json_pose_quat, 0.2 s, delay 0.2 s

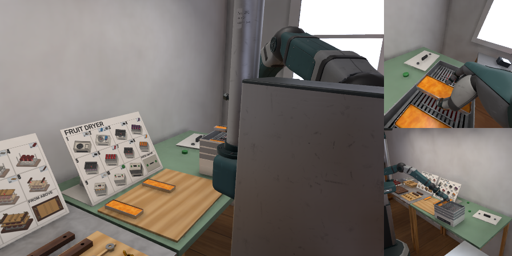R 501 650 214, -17 45 -88, 93 36 0, 26, tips 15 18 124, 15 73 125, 6 45 63. Base. Camera -494 -148 548, 66 70 -26, 73 -68 2
{"arm": {"position": [0.501, 0.650, 0.214], "rotation": [0.203, -0.549, -0.798, -0.139], "gripper": 0.026, "thumb": [0.015, 0.018, 0.124], "index": [0.015, 0.073, 0.125], "middle": [0.006, 0.045, 0.063]}, "base": [0.000, 0.000, 0.000]}

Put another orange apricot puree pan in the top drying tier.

{"arm": {"position": [0.499, 0.650, 0.202], "gripper": 0.011, "thumb": [0.016, 0.036, 0.121], "index": [0.017, 0.056, 0.121]}, "base": [0.000, 0.000, 0.001]}
